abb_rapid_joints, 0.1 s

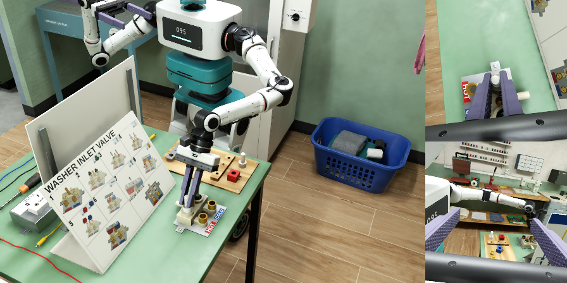R joints 45 34 5 128 -60 80 -12, 306 -82 429, -2 99 -12, 100 3 3, 128. L joints 72 57 -72 77 -115 64 29, 646 436 74, 50 7 -86, 14 -99 -1, 15. Torso joints 378. Base. Camera 1347 1070 992, -64 -49 -59, -61 79 0
T_ROB_R: MoveAbsJ [45.1,33.8,4.8,128.1,-59.6,80.2,-11.9], vmax, fine, tool0;
T_ROB_R: g_MoveTo 128.0;
T_ROB_L: MoveAbsJ [72.2,57.4,-71.5,77.4,-114.6,64.4,29.3], vmax, fine, tool0;
T_ROB_L: g_MoveTo 14.8;
Set_torso [378.1];
Set_base [0.0,0.0,0.0];

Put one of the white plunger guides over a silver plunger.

T_ROB_L: MoveAbsJ [72.1,57.4,-71.5,77.3,-114.6,64.3,29.3], vmax, fine, tool0;
T_ROB_L: g_MoveTo 5.0;
Set_base [-0.2,-0.1,0.0];
